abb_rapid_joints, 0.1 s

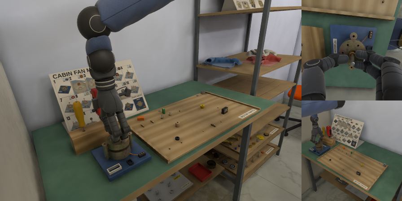R joints 90 10 -113 92 -68 -1 -10, 718 88 93, -1 0 -100, -100 -4 1, 12, tips 0 -19 159, 15 18 160, -15 15 160. Torso joints 893. Base. Camera 193 267 445, 78 -50 -39, -56 -82 -7
MoveAbsJ [89.7,9.5,-112.8,92.0,-67.5,-1.0,-9.6], vmax, fine, tool0;
g_MoveTo 12.4;
Set_thumb [0.0,-18.6,158.8];
Set_index [15.2,17.7,160.2];
Set_middle [-15.2,14.9,159.8];
Set_torso [893.0];
Set_base [0.0,0.0,0.0];

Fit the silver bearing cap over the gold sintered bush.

g_MoveTo 11.8;
Set_thumb [0.0,-17.6,158.6];
Set_index [15.2,16.8,159.8];
Set_middle [-15.2,16.5,160.0];
